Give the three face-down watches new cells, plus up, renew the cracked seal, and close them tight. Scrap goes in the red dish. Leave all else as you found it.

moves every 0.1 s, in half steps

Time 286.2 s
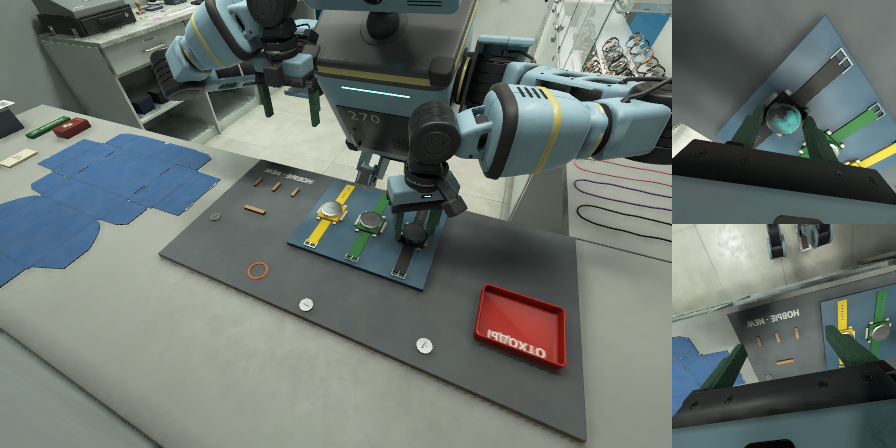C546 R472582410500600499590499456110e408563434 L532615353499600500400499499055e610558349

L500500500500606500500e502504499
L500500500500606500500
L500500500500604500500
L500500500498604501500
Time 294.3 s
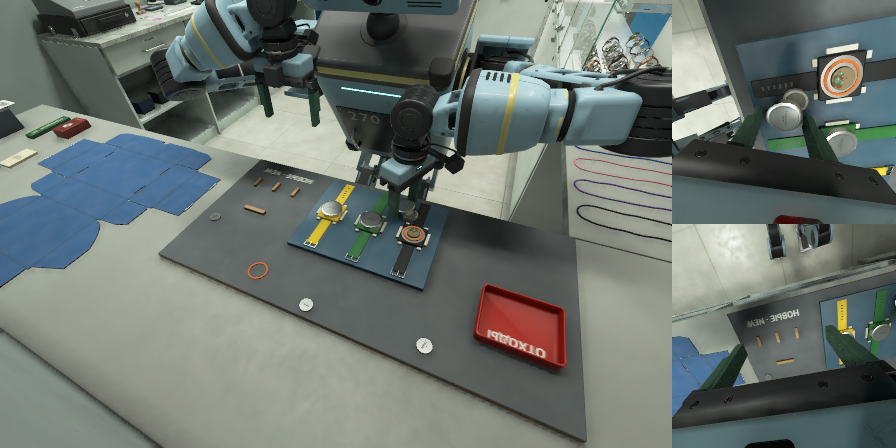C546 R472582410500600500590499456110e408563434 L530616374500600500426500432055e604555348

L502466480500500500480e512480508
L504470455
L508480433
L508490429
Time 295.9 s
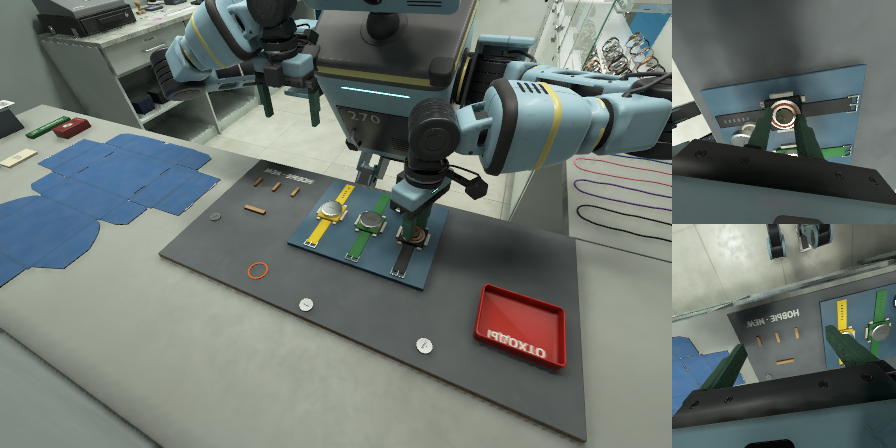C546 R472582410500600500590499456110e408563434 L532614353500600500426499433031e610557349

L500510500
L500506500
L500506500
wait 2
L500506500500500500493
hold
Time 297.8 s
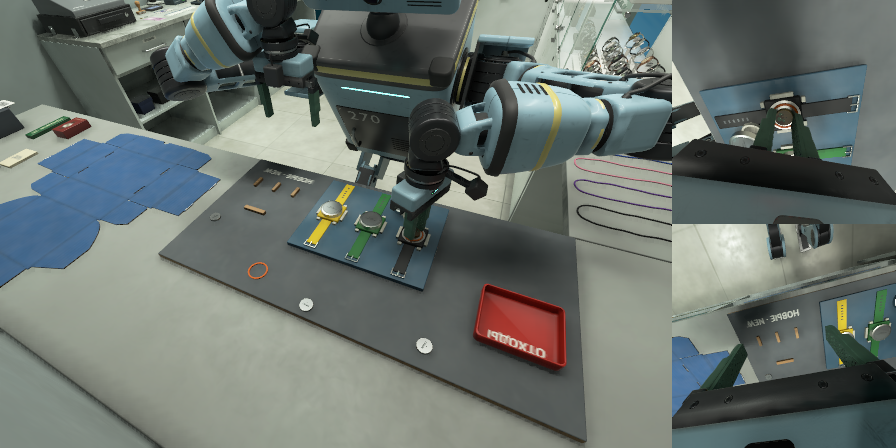C546 R472582410500600499590499456110e408563434 L532614353499600499426499433022e611557349

L501498497
L504500494
L505502496
L504504498
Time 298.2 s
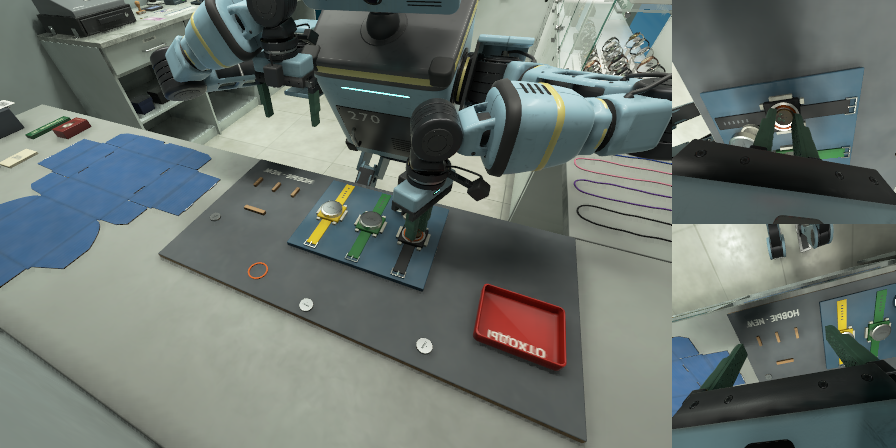C546 R472582410500600499590499456110e408563434 L533614353499600499426499433022e611557349

L502506499500500500514
L500508500502500499503e498496501
hold
L500504500500500500500
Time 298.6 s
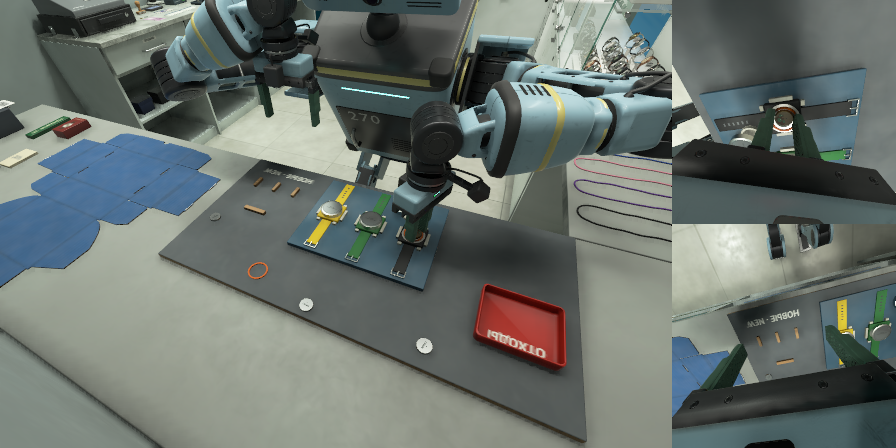C546 R472582410500600500590499456110e408563434 L533615353500600500426500433025e611557350

hold
L500504500500500500495
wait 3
L500502500500500500496
L500498500
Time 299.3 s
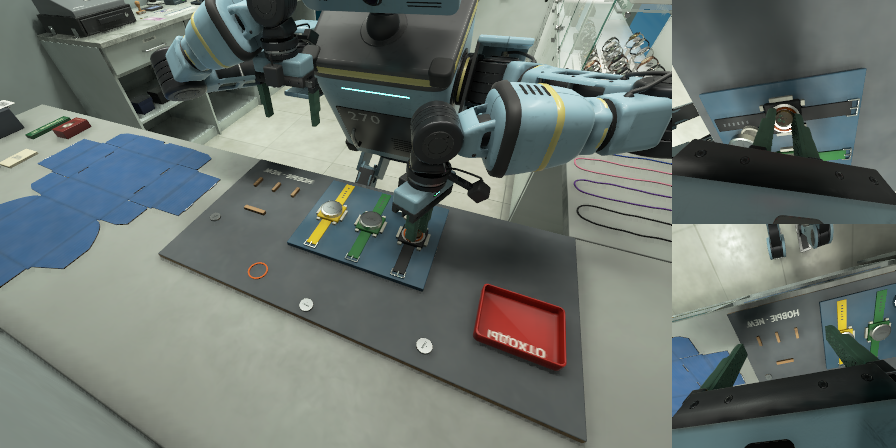C546 R472582410500600499590499456110e408563434 L533615353499600500426499433023e611557350

L500492500
L500484500
L504480494500508500500
L510482487500520500500
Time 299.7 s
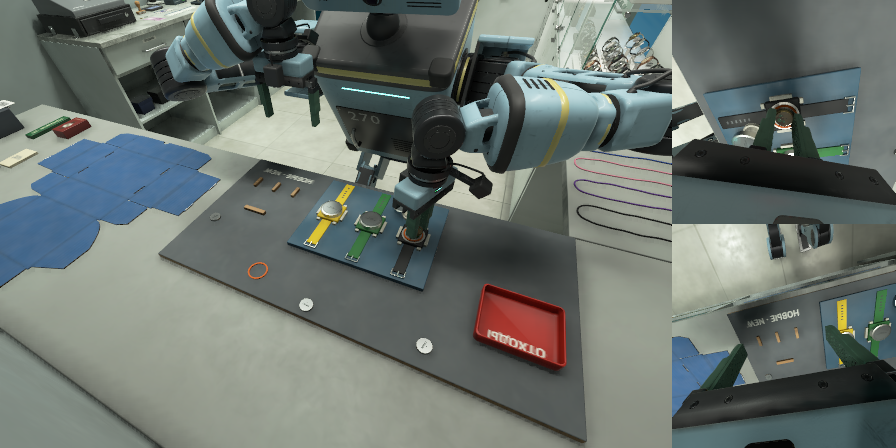C546 R472582410500600499590499456110e408563434 L533612352499600500424499434023e612556350

L519484472500530500500
L532484453500534500500
L544488440500534500500
L550494430500532500500
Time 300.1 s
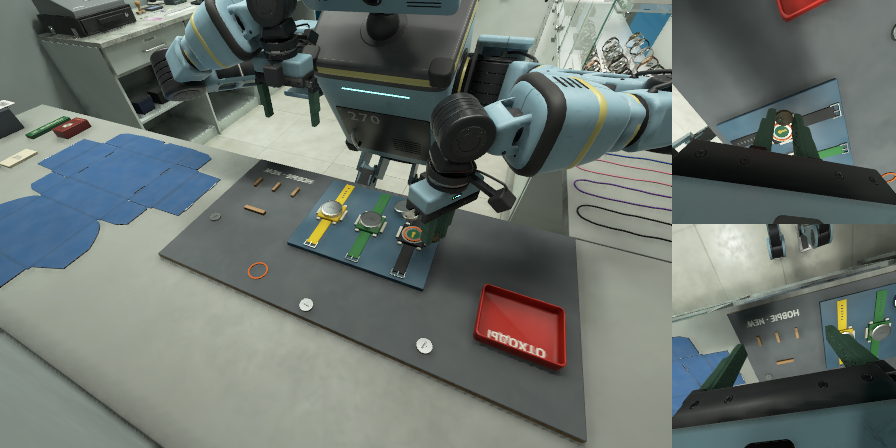C546 R472582410500600499590499456110e408563434 L540609343499600500411499455023e618557352

L553498425500532500500e534506514
L554500424500534500500e530504513
L553500425497534499500e524512509
L554502424497534499500e518512507
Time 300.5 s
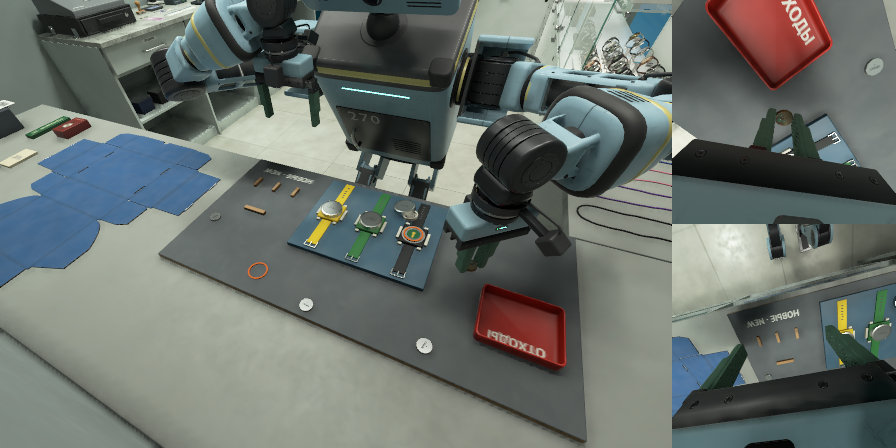C546 R472582410500600500590499456110e408563434 L551608326499600500402499478023e624560354

L554500424500534500500
L554500424500532500500
L550504428498532501500
L546506434497534499500
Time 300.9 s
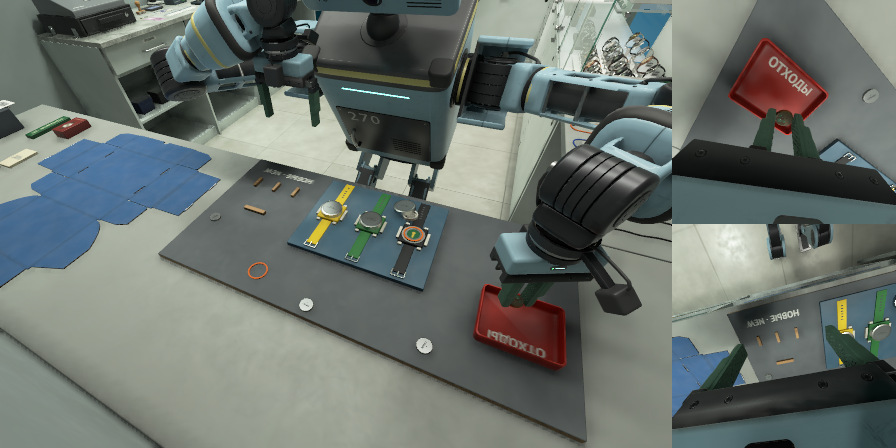C546 R472582410500600499590499456110e408563434 L563609309499600500400499503023e626562355

L538510447499534498500
L525512463499534498500
L513508479498526501500
L504504494498512501500
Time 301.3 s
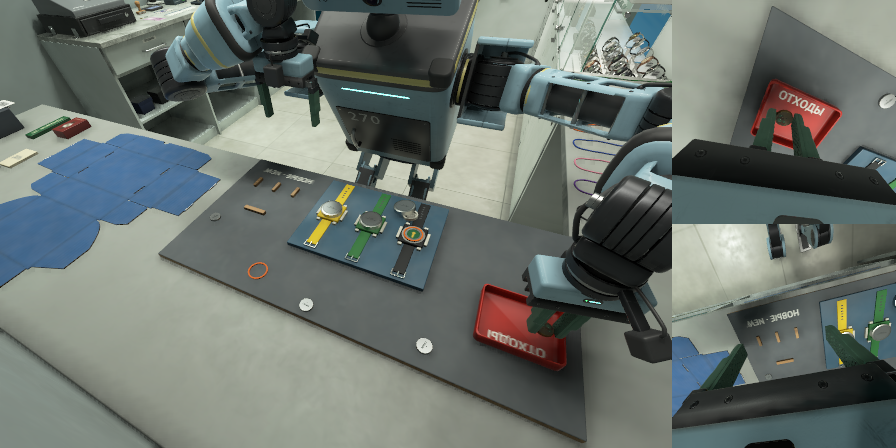C546 R472582410500600499590499456110e408563434 L569611300500600500404500527023e625563354

hold
hold
hold
L501514502
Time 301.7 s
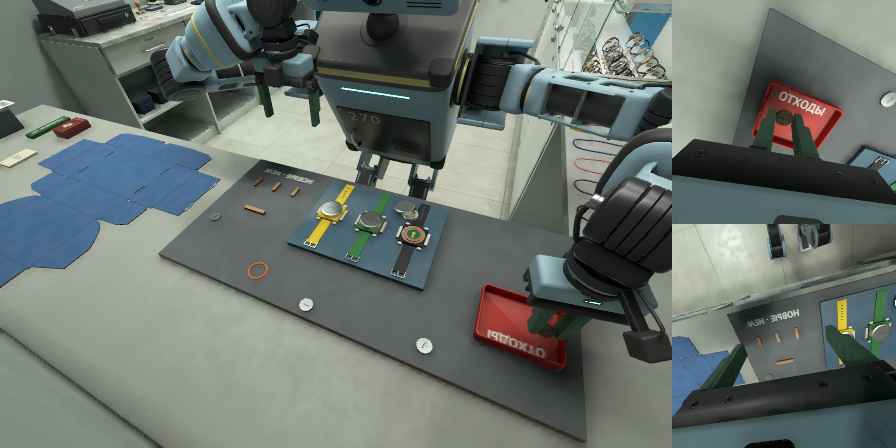C546 R472582410500600499590499456110e408563434 L569611300500600499404500528023e625563354

L500530504
L499534503
L500528500
L500520500
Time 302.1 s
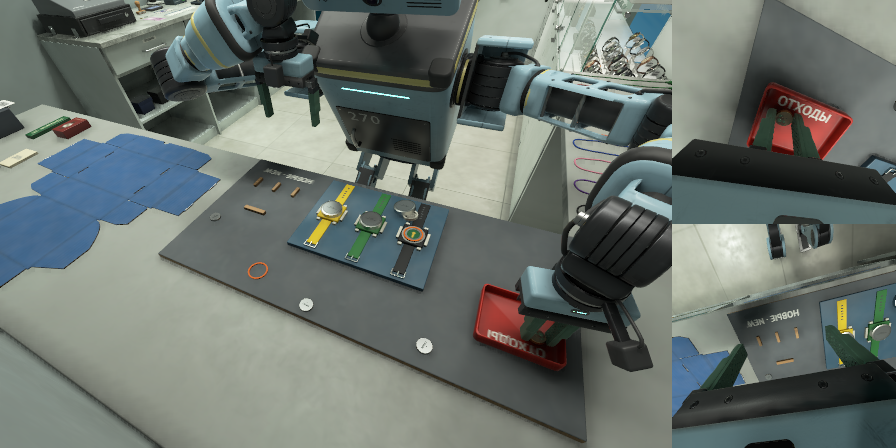C546 R472582410500600500590499456110e408563434 L569618300500600499404500528023e626566354

L500512500
L500508500
L500506500500500500515
L501504502500500500506
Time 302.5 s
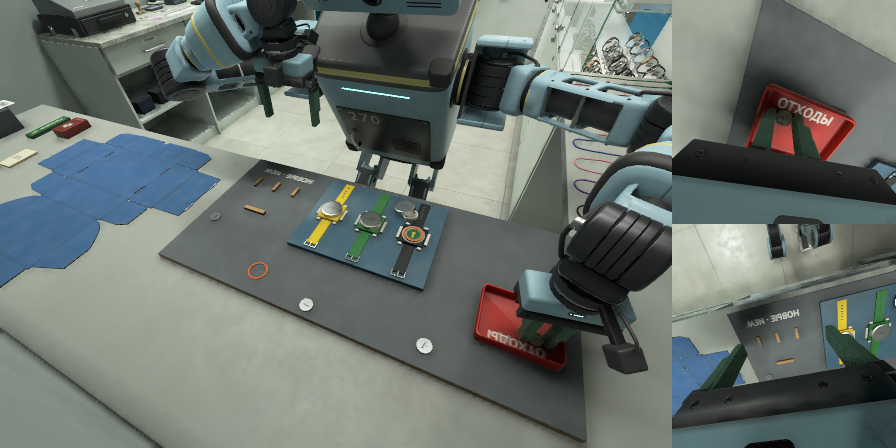C546 R472582410500600499590499456110e408563434 L569620300500600499404500528031e626567354

hold
L500500500
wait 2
L500494500
L500486500
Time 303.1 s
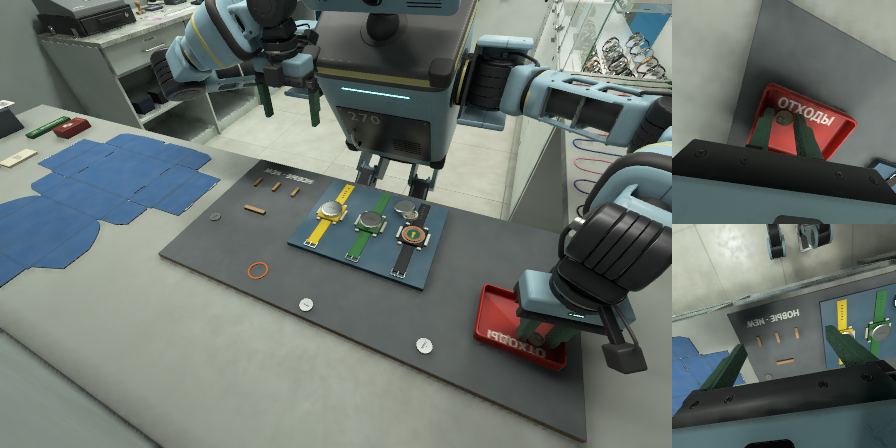C546 R472582410500600500590499456110e408563434 L569619300500600499404500528029e626567354

L500478500e498486501
L497474499e496484500
L482468499500490500500e484482494
L462466499502480499503
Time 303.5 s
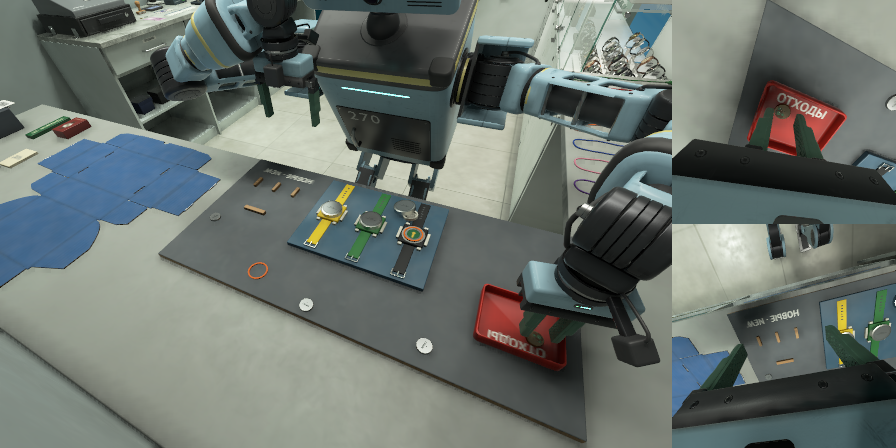C546 R472582410500600500590499456110e408563434 L568614300500600499403500525029e625563354

L433472496500478500500
L406486495500478500500
L395498495500478500500
L395504495500478500500
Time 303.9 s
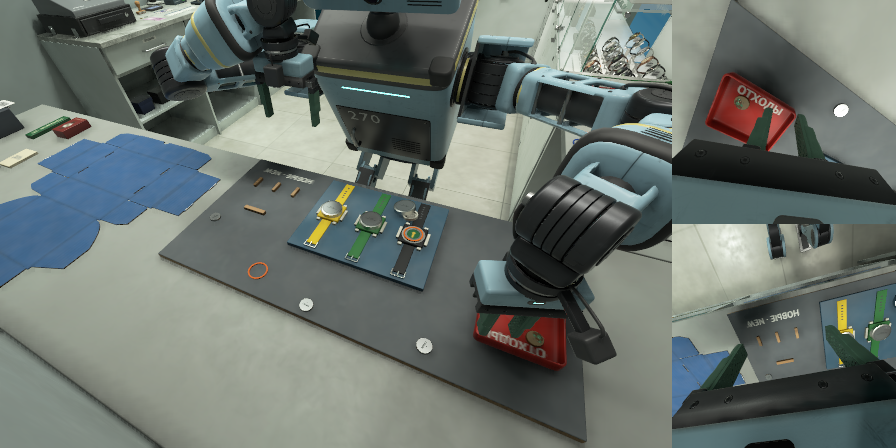C546 R472582410500600500590499456110e408563434 L549610300500600500400500508032e610561348

L400510495500476500500
L409518496500476500500
L433520496498478501500
L457518497498480501500
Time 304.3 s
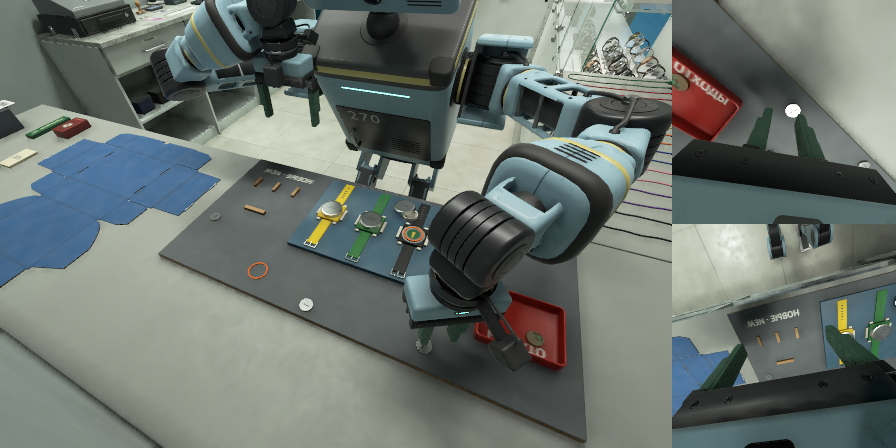C546 R472582410500600500590499456110e408563434 L531613299500600500400500492032e593562345

L482510499500488500500
L496504500500496500500
hold
hold
hold
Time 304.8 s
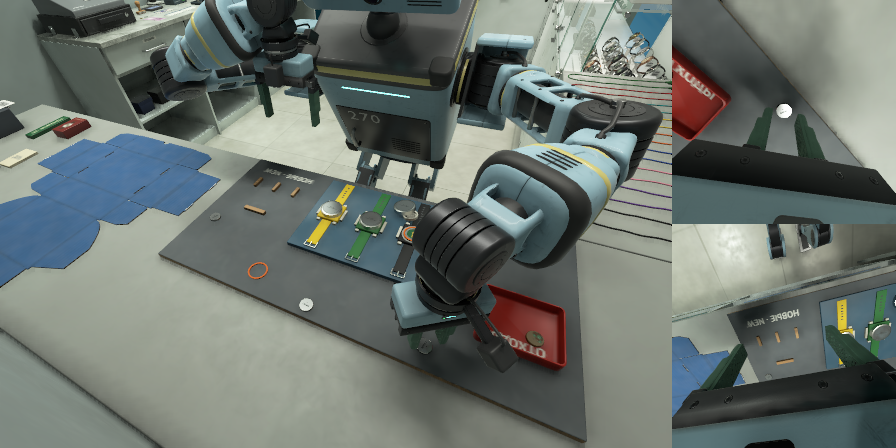C546 R472582410500600499590499456110e408563434 L527615299500600500401500484032e590562345

L500512500
L501524502
L501528502
L500524500
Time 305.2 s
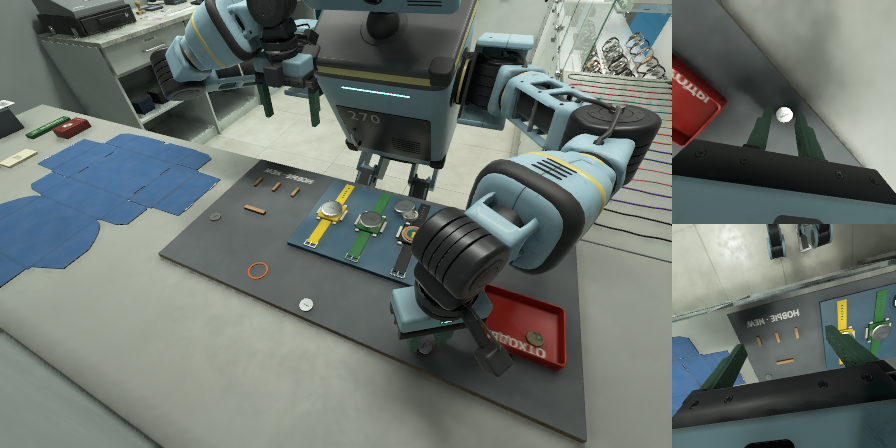C546 R472582410500600499590499456110e408563434 L527619299500600500401500484032e591564345

L500516500
L500510500
L500508500
L500510500
